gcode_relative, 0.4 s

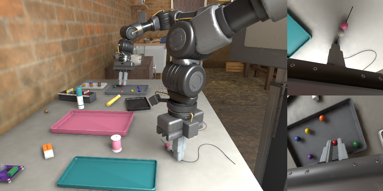R 495 -569 38, 23 29 -93, 78 -63 0, 15. L 557 95 14, 0 -4 -100, -99 -15 1, 0. Base. Camera 808 463 331, -37 -87 -33, -92 40 -2

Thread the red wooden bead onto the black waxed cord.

T1 G91 G1 X9.3 Y80.8 Z38.5 A-0.2 B-0.9 C4.6 S9.8
